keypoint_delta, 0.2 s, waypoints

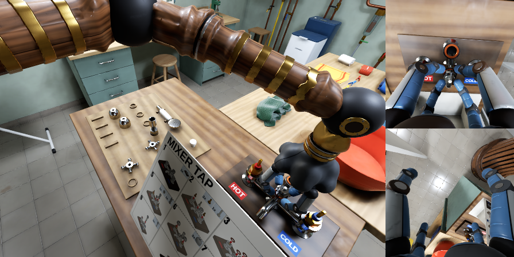R 298 246 -368, 0 100 0, -41 0 91, 195, tips 0 -110 179, 109 0 179, 0 109 179, -109 0 179. L 268 466 226, 0 100 0, 100 0 -5, 39, tips 0 29 179, 29 0 179, 0 -29 179, -29 0 179. Base. Camera 569, 3 71 70, 100 -4 0

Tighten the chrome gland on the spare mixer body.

R500500500500500501499500501 L500499500501500525499501477t500500500i500500500m500500500r501500500 B500500500
